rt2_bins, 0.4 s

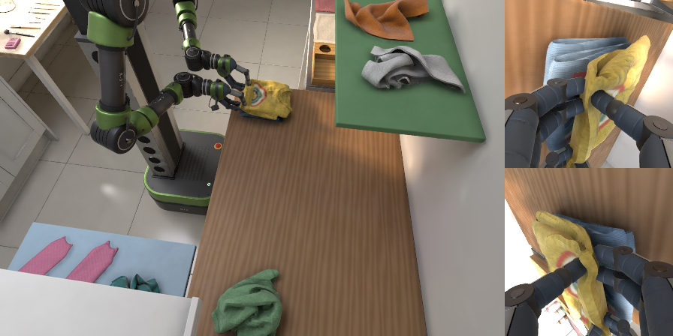R 350 -63 868, 76 12 -64, -65 11 -75, 4, tips 0 -10 143, 12 12 145, -12 12 145. L 351 48 868, 75 -12 -64, 66 10 75, 3, tips 0 10 143, 12 -10 145, -12 -9 145. Base. Camera 504 -888 1766, -7 51 -86, 99 14 0

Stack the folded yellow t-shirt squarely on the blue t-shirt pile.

0 124 128 124 126 121 128 255 128 128 128 128 128 128 128 128 128 124 127 124 128 122 128 255 128 128 128 128 128 128 128 128 128 128 128 128
